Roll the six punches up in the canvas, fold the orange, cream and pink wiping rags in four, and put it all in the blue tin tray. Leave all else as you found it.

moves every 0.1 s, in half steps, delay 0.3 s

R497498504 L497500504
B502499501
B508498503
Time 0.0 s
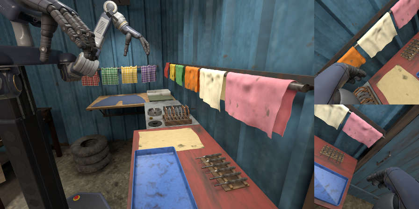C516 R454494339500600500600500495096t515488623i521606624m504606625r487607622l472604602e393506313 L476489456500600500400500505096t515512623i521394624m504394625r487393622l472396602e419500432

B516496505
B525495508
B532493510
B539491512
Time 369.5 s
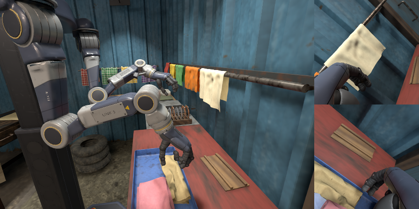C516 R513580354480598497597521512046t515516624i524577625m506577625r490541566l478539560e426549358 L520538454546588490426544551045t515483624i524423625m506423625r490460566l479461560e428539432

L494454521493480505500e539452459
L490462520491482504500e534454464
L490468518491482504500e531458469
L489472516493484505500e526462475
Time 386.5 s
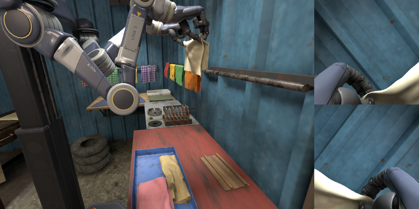C516 R544482398556582515579442521000t517542622i523555624m507553625r490543556l478541551e477526360 L538482446558582499418558501000t516458623i524445625m506446624r490457556l478458551e446499404

hold
hold
hold
hold
hold
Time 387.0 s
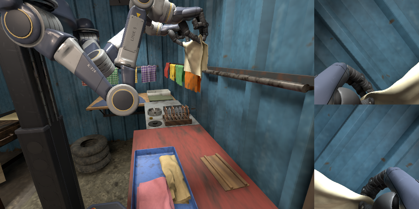C516 R544482398556582515579443521000t517542622i523555624m507553625r490543556l478541551e476526360 L538482446557582499418557501000t516458623i524445625m506446624r490457556l478458551e445500403

hold
hold
hold
hold
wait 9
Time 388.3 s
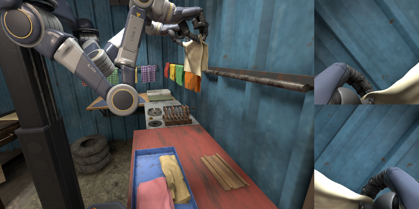C516 R544482398555582515579443521000t517542622i523555624m507553625r490543556l478541551e476526360 L538482446557582499418557501000t516458623i524445625m506446624r490457556l478458551e445500403

hold
hold
hold
hold
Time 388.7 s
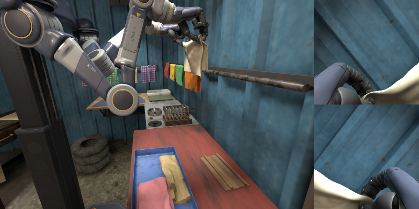C516 R544482398555582515579443521000t517542622i523555624m507553625r490543556l478541551e476526360 L538482446557582499418557501000t516458623i524445625m506446624r490457556l478458551e445500403

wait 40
Le507508507
Le512530521
Le520544535
L497498504e522548541
L497500504e520544543
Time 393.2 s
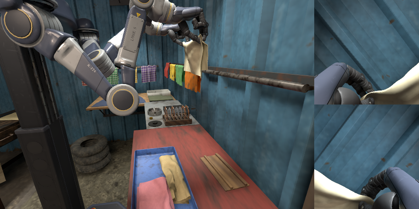C516 R544482398556582515579443521000t517542622i523555624m507553625r490543556l478541551e476526360 L538482446557582499418557501000t516458623i524445625m506446624r490457556l478458551e446501404

R495506503 L495506503e510536533
R493516507 L493516507e502530523
R491530513 L490532510e492530519
R489546516500500502500 L489546516500500502500
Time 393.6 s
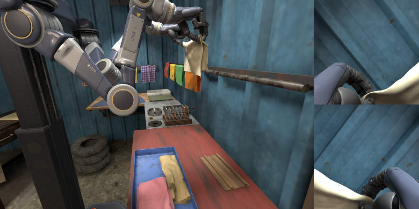C516 R544482398555582515579443521000t517542622i523555624m507553625r490543556l478541551e476526360 L538482446557582499418557501000t516458623i524445625m506446624r490457556l478458551e450510412

R488560520 L487558522
R487566526500500502500 L487566526502500502500
R486568528498500502500 L486570528502500502500
R487570526498500502500 L486570528499500504500
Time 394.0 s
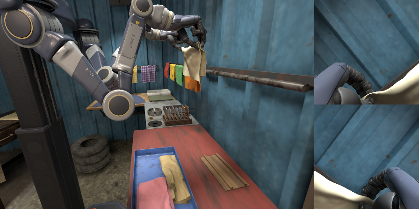C516 R543489400555582515580443521000t517542622i523555624m507553625r490543556l478541551e471531360 L537489448557582499418557501000t516458623i524445625m506446624r490457556l478458551e448518416

R489570526499500504500 L489568526e464538527
R491570527 L491568527500500502500e461536529
R491568527 L491570527e462538535
R490570529500500502500 L490570529500500502500e462538537
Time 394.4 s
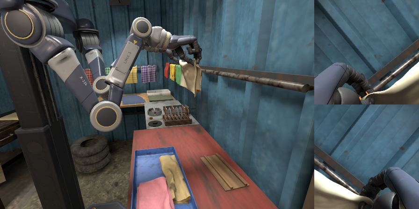C516 R540504406554583514580445522000t517542622i523555624m507553625r490543556l478541551e459539360 L534505454555584499416555501000t516458623i524445625m506446624r490457556l478458551e440529423

R492568531 L492568529502500502500e461534539
R494568529500500502500 L494568529502500502500e463530540
R494568529 L494570531500500502500e463526540
R494568531 L494568531500500502500
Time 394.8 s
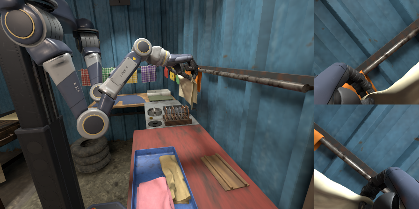C516 R538520412552584514582446522000t517542622i523555624m507553625r490543556l478541551e448544360 L532520460554584499416554501000t516458623i524445625m506446624r490457556l478458551e431537430

R496566532500500502500 L495566534
R495566534 L495566534500500502500
R495566534 L495566534
R495566534 L495566534
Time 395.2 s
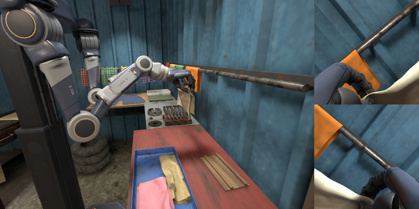C516 R538537419551585513582448522000t517542622i523555624m507553625r490543556l478541551e439547360 L532537467552585499415552502000t516458623i524445625m506446624r490457556l478458551e421545442

R497564534500500502500 L495566534500500502500
R497566534 L495566534e488504520
R498566532 L498566532
R496568530500498500500 L496568530
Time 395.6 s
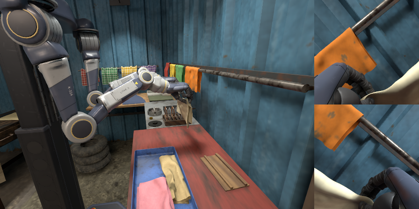C516 R537550426550586513583448522000t517542622i523555624m507553625r490543556l478541551e437547361 L531550474551586499414551501000t516458623i524445625m506446624r490457556l478458551e416547449

R495568524 L495570524
R495570515500500502500 L495572515502500502500
R489572506 L489570504
R482570498 L480568498
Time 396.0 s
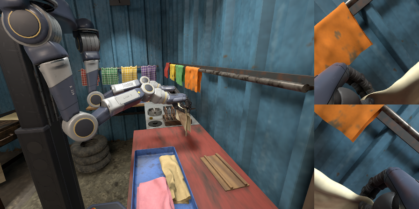C516 R537567434549586513583449523000t517542622i523555624m507553625r490543556l478541551e438547362 L531567482551586499414551501000t516458623i524445625m506446624r490457556l478458551e412548455

R464564495 L465564493
R451554492 L452556494e428492602
R442546492 L442544494e430482606
R436540493 L436538491e439474588
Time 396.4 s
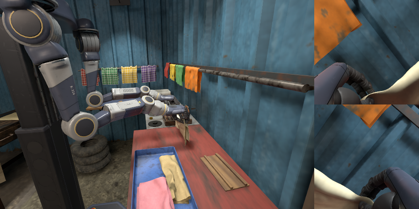C516 R534583435548587513584450523000t517542622i523555624m507553625r490543556l478541551e435548362 L528583483550587499413550502000t516458623i524445625m506446624r490457556l478458551e405549464

R435538491 L433538490e447472571
R435538489 L433538488e456468567
R437540489 L435538489e466466565
R437540489 L435540489500500500500e476466560
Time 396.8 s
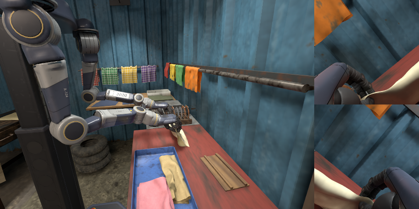C516 R521593434548587513584450523000t517542622i523555624m507553625r490543556l478541551e426549359 L515593482550587499413550502000t516458623i524445625m506446624r490457556l478458551e390543484

R435538491 L435540491e482470549
R435536491 L436536491
R440534492 L441534490
R449528492 L449528490
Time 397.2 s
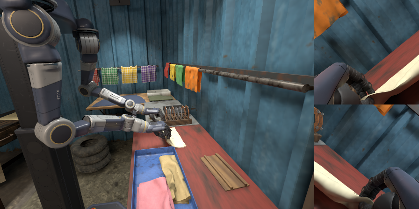C516 R507602432548587513584450523000t517542622i523555624m507553625r490543556l478541551e418549355 L501602480550587499413550501000t516458623i524445625m506446624r490457556l478458551e384536497

R465520493 L465518493
R478512496 L478510498
L490504498
hold
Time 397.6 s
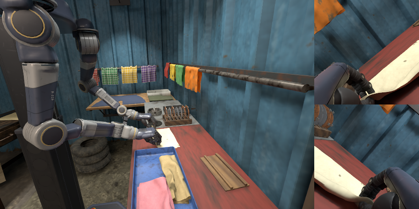C516 R496609430548587513584450523000t517542622i523555624m507553625r490543556l478541551e414548353 L490609479550586499414550501000t516458623i524445625m506446624r490457556l478458551e382533501

R498498500 L498500498
hold
hold
R498500498
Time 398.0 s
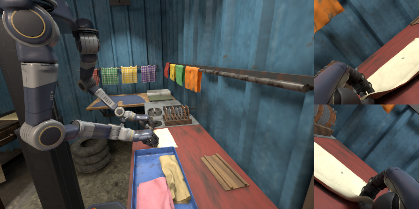C516 R494610430548587513584450523000t517542622i523555624m507553625r490543556l478541551e414548353 L487610479550587499413550501000t516458623i524445625m506446624r490457556l478458551e381532502

L500498498
L501498496
hold
hold
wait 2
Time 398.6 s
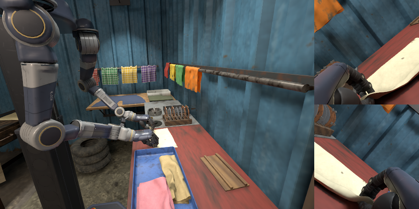C516 R493610430548587513584450523000t517542622i523555624m507553625r490543556l478541551e414548353 L487610478550587499413550501000t516458623i524445625m506446624r490457556l478458551e381532501

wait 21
Ri498493497m498491496 Lt501483493i498509497
Rt499508498i499496499m498496498r500499502l500499501 Lt501490496i498505498m500504498r500501502l500501501
R496498497t498496501i500503501m499504500r500498506l501498505 L496498499t500503500i499498500m500496500r500502507l501502506
R495498497t498491502i501505501m500508501r500498509l501498508 L494496499t499509501i500494500m500493501r500502506l501502505
R495496497t498488502i501507501m500510501r500498507 L494496499t499511501i500493500m500492501l500501504
R492496498500500498500t499489501i500507500m500509500r500499505 L492496498t499511501i500492500m500492501r500500502
R491494496m500505500 L488494498t500507500i500494500r500500502l500500502
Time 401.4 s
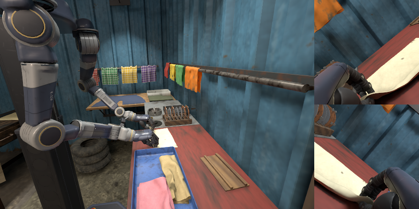C516 R493610430548587513584450523000t517542623i523556625m506554625r490542558l478540553e413548353 L487610478550587499413550501000t516459623i523444625m506445624r490458558l478459553e381532501

R485492495t500494500i500506500m500505500 L484492497t500506500i500495500m500495500r500500502
R477490493m500504500 L478492498t500505500i500495500m500495500r500500502
R467488491t500494500i500506500m500506500 L468488498t500505500i500495500m500494500l500500501
R469482492500498502500i500504500m500505500 L465482499t500506500i500494500m500494500r500501501
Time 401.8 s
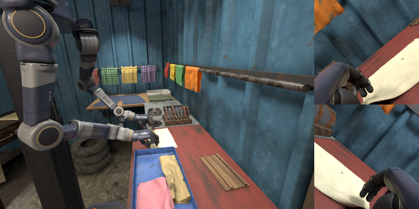C516 R492609429549586513583450523019t515530624i524564625m506564625r490540566l479539559e412548352 L486609478550587499413550501020t515471624i523436625m506435625r490459563l478460557e380531502

R482474496497494504500t500494500i500506500m500506500 L476474505500504500500m500495500r500501501l500500501e485474523
R499470504496490507500t501495500 L487472512500508502500t500505500i500496500m500496500e493472533
R513468509493482513500t501496500i500504500m500504500 L497472516500510502500r500500501e500470539
R518468512493476515500t500496500i500503500m500503500 L501472516502512502500i500497500m500498500l501501501e510466543
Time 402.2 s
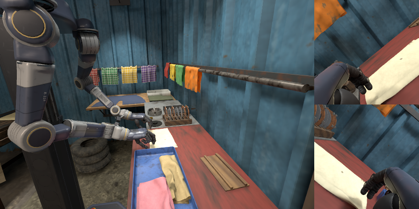C516 R486606428547587513584451524033t514523624i524571625m506571625r490540566l479539559e406546349 L479606478550587499413550502035t515478624i523428625m506428625r490459565l478460558e374526504

R522468515493476513500 L501472516501514504500e515462548
R522470515493476513500t500497500i500502500m500502500 L499472516499514504500t501502500m500499500e519460549
R520472514493474513500 L499474516500514502500m500499500
R517474516493472513500t500498500i500502500m500502500 L499476516502514502500i500499500m500499500
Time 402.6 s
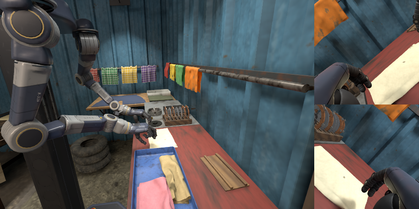C516 R487600430539591515584459536042t515519624i524575625m506576625r490540566l479539559e403546349 L478601481548587496413549508041t514481624i523425625m506425625r490460566l478461559e375521511

R515478517493472513500 L501476516502514502500
R515482517491472513500t500498500i500502500m500502500 L501476515502514502500
R514486519492472511500 L499476514502514502500
R513490519494472511500t500498500i500502500m500502500 L501476515500514502500e534454535
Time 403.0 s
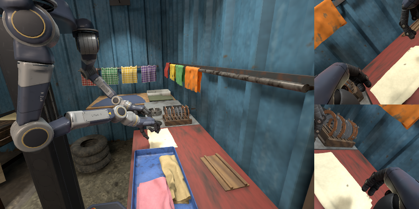C516 R492593435525595516578470555047t515515624i524578625m506578625r490540566l479539559e410547351 L478595486545589491413546519044t515483624i524423625m506423625r490460566l479461560e382510524

R513496517494472509500 L503476513500514502500e514468519
R513498517493472507500t500498500i500502500m500502500 L504478511500514502500e493484505
R511500518493470505500m500501500 L502480511500512502500e482494496
R509502518493470505500i500502500m500501500 L503480513502512502500e481498494
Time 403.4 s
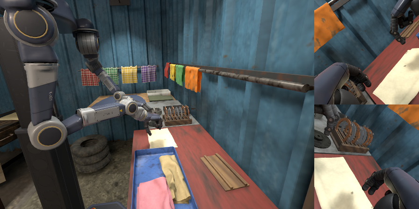C516 R495591439514598515566480572051t515514624i524580625m506580625r490540566l479539559e418549357 L479589489542590486415544528045t515483624i524423625m506423625r490460566l479461560e387500531

R511502518495472503500t500499500m500501500 L505482513502512502500e485502493
R511502518495472503500t500499500m500502500 L507484514502512502500e491504494
R509504518493472503500i500501500m500501500 L510484512502512502500e496504497
R509506518493470503500t500498500i500501500m500501500 L510486512502512502500e500504500
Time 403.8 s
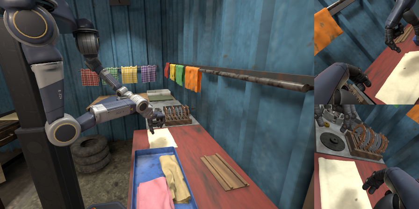C516 R497591443508599512551486585054t515512624i524581625m506581625r490540566l479539559e425549361 L480586491539590483417543536045t515483624i524423625m506423625r490460566l479461560e384500530

R507508518493470503500 L510486512502510502500e504504501
R506508520493472503500i500501500m500501500 L510484510502510502500e508502502
R506508520494472501500m500501500 L510486510502512502500e511500504
R506510520496470501500t500499500i500501500m500502500 L510488510502512502500e513502505
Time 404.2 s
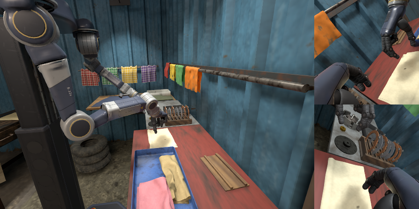C516 R500593447504600508532491594056t515511625i524582625m506583625r490540566l479539559e435548365 L482583495536591481420541544045t515483624i524423625m506423625r490460566l479461560e383501529

R506512520496470501500i500501500m500501500 L510486510500510502500e513502505
R507512518494472501500i500501500m500501500 L511486508500510502500e515500505
R505512515496476501500 L511488508502510502500e515500505
R502510513498480500500 L507492506502508500500e514502503
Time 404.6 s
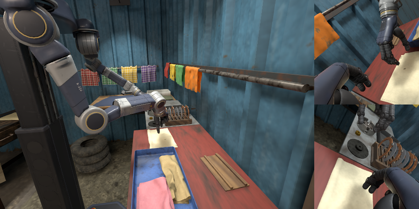C516 R502595452501600503507497600059t515510625i524583625m506584625r490540566l479539559e448544372 L485579498532592479423539551045t515483624i524423625m506423625r490460566l479461560e386501530

R501506506498486500500 L504494503e508504502
R500502502498492500500 L502494500500502500500e502506498
R498500500
hold
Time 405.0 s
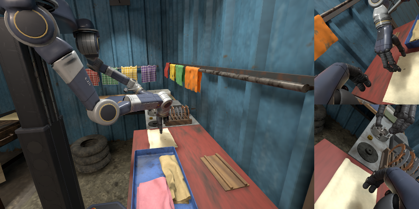C516 R503598456500600500490500599060t515510625i524584625m506585625r490540566l479539559e454540377 L487578500530593477427538557045t515483624i524423625m506423625r490460566l479461560e388501531

hold
hold
hold
R501500496
hold
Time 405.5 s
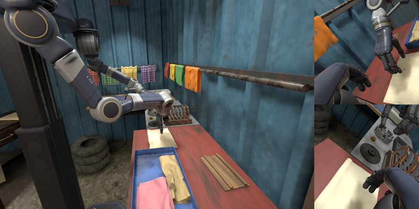C516 R503599456500600499488501599060t515510625i524584625m506585625r490540566l479539559e455539377 L487577500529593477427537557045t515483624i524423625m506423625r490460566l479461560e388502531

R499498496
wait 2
R498502498
R496506499
R496512501502498500500
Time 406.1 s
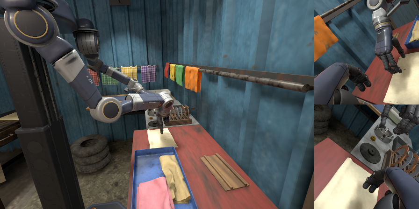C516 R503599456500600499488501599060t515510625i524584625m506585625r490540566l479539559e455539377 L487577500529593477427538557045t515483624i524423625m506423625r490460566l479461560e388502531

R494520501502496500500
R494524501500496500500
R492528500500496500500
R494528501502496498500
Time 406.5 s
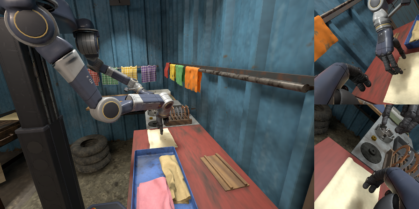C516 R503601456500600500487500599060t515510625i524584625m506585625r490540566l479539559e455539378 L487577500529593477427538557045t515483624i524423625m506423625r490460566l479461560e388502531

R494528501502496500500
R494526499
R496522497
R498516498500500498500
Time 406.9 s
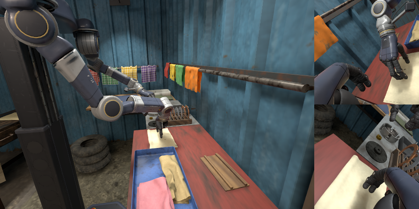C516 R502607457500600500484500599060t515509625i524584625m506585625r490540566l479539559e456538379 L487577500529593477427538557045t515483624i524423625m506423625r490460566l479461560e388502531

R498508498
hold
Ri500501500
R498506498
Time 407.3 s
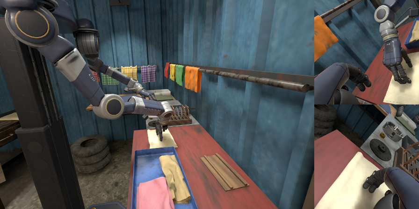C516 R502611457500600501483499598060t515509625i524584625m506584625r490540566l479539559e457537380 L487577500529593477427538557045t515483624i524423625m506423625r490460566l479461560e388502531

hold
Rm500501501
R497506495t499503500i500499500m500499501
Rt500511500i499495500m500495500r500500499
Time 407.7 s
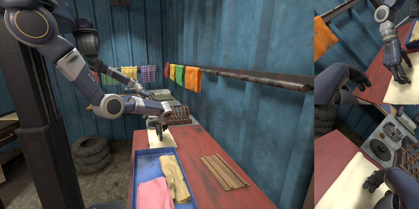C516 R502611457500600501483499598061t515508624i524584625m506584625r490540566l479539559e457537381 L487577500529593477427538557045t515483624i524423625m506423625r490460566l479461560e388502531

Rt501522497i499489499m499490498r500500497l500500498
Rt502528495i499486498m499486497
Rt501522496i499488499m500488498r500500497l501500497
Rt500508499i500492500r500500497
Rt499498502m500497501r500500497l501501498
Rt499495502i500497500l500500498
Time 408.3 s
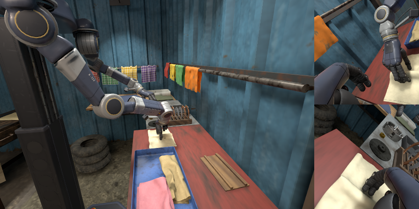C516 R502611457500600501483499599034t516526623i523575624m506575624r490540564l479539558e457537381 L487577500529593477427538557045t515483624i524423625m506423625r490460566l479461560e388502531

Rt499493502i500500501m500502502r499500500l501500500
Rt499488502i501505501m500506502r500500502l500500502
Rt499485502i501509501m500509501l500500504
Rt500486501i501510500m500509500r500500502
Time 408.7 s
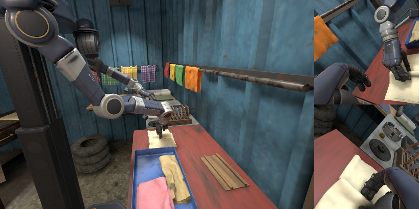C516 R502611457500600501483499599020t516533622i523568624m506568624r490540561l479540555e457537381 L487577500529593477427538557045t515483624i524423625m506423625r490460566l479461560e388502531

Rt500488500i500508500m500507500r500500502
Rt500490500i500506500m500505500r500500502l500500502
Rt500492501m500503501r500500502
Rt500498501i500499501m500499501
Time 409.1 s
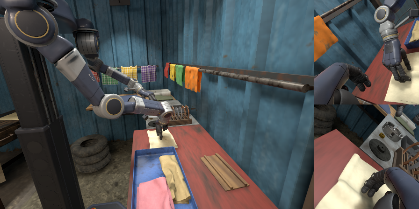C516 R502611457500600501483499599041t515520624i524576625m506577625r490540563l479539558e457537381 L487577500529593477427538557045t515483624i524423625m506423625r490460566l479461560e388502531

Rt501511499i500496500m500496500r500501500l500500499
Rt502524495i499489498m500490497r500501498l500500497
Rt503535489i499483496m500484495r500500497
Rt502523493i499487498m500488497r500500497l501500497
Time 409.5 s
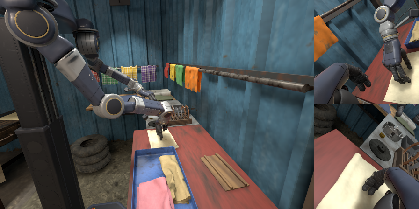C516 R502611457500600501483499599046t515516624i524578625m506578625r490540565l479539560e457537381 L487577500529593477427538557045t515483624i524423625m506423625r490460566l479461560e388502531

Rt500505500i500494500m500495500r500500497l501501498
Rt499492505m500501502r500500497l501501498
Rt499491505i500502501m500502502r500500499l500500499
Rt499487504i501505502m500504502r500500502l501499501
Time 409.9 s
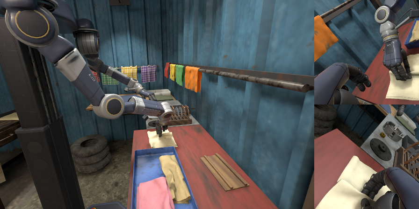C516 R502612457500600501483499599001t517547616i523563623m506563621r490540562l479540556e457537381 L487577500529593477427538557045t515483624i524423625m506423625r490460566l479461560e388502531

Rt499483503i501509502m500507502r499500504l500500503
Rt499483503i501509502m500508502
Rt499485502i501509502m500507502r500500502l500500503
Rt499488501i501508501m500505501r500500502
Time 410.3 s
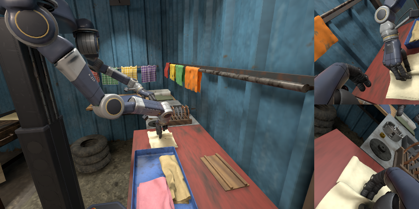C516 R502612457500600501483499599014t516536622i523564624m506566624r491540562l479540556e457537381 L487577500529593477427538557045t515483624i524423625m506423625r490460566l479461560e388502531

Rt500490501m500504501
Ri500506500
Rt501505500i500499500m500499500
Rt501517497i499491499m500493498r500500498l500500498
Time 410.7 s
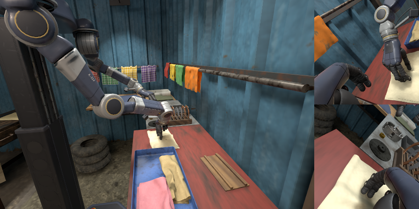C516 R502611457500600501483499599037t515521624i524572625m506573625r490540566l479540559e457537381 L487577500529593477427538557045t515483624i524423625m506423625r490460566l479461560e388502531

Rt503529492i499485497m500487496r500500497
Rt503533488i498483496m499485495l500500497
Ri499486496m499488496r500500497
Rt500507498i499493499m500494499r500500497l501501498
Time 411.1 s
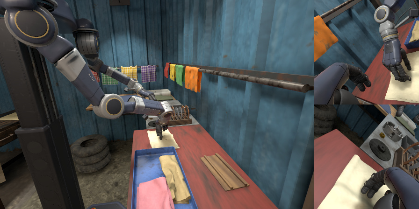C516 R502611457500600501483499599026t515529623i523569625m506569624r490540565l479540559e457537381 L487577500529593477427538557045t515483624i524423625m506423625r490460566l479461560e388502531

R497500495t500501501i500496500m500497500l501501498
Rt499499502m500498501r500500497l501501498
Rt499497503i500497500l500500498
Rt499495503i500498500m500500501r500501497l500500498
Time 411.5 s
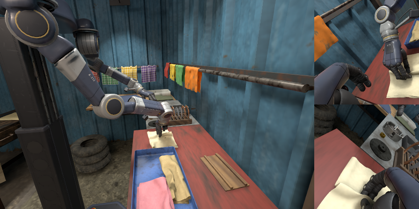C516 R502612457500600501483499599000t517546618i522560624m506560623r490540561l479540555e457537381 L487577500529593477427538557045t515483624i524423625m506423625r490460566l479461560e388502531

Rt499495503i500499501l500500498
Rt499495502l500501498
Rt499495502i501501501m501501501r500501500l500501500
Rr500501502l500500502
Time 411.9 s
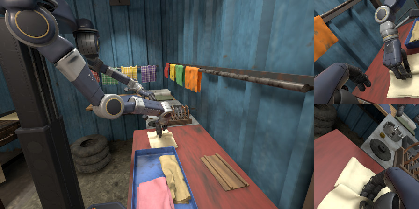C516 R502612457500600501483499599002t516542622i523559624m506559624r490541558l479541553e457537381 L487577500529593477427538557045t515483624i524423625m506423625r490460566l479461560e388502531

Rr500500503l501499503
Rt500503500i500498500m500498500r500499504l501499503
Rt501512496i499494498m499494498r500500502
Rt502521491i498489496m499489495r499501499l500500499
Rt503522490i498488496m499488495r500500497l500500498
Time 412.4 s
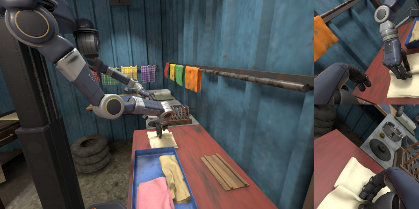C516 R502611457500600501483499599006t515538623i523559625m507560624r490542559l479541554e457537381 L487577500529593477427538557045t515483624i524423625m506423625r490460566l479461560e388502531

Rr500500497
Rr500501497l500501498
Rt503522490i498488496l500501498
Rm500489495
